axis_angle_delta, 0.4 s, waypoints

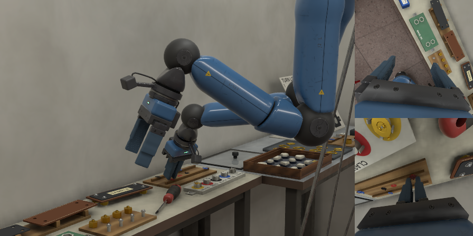R 576 -154 35, 44 -22 -87, 44 90 0, 12. L 401 401 231, 37 21 -91, 63 -77 8, 94. Base. Camera -159 1486 504, 39 -91 -16, -92 -40 -1

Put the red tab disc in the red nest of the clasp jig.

right position: 0.0 0.0 0.4; rotation: 0.74 0.66 -0.08 0.1; gripper: 0.8
left position: 0.0 0.0 0.0
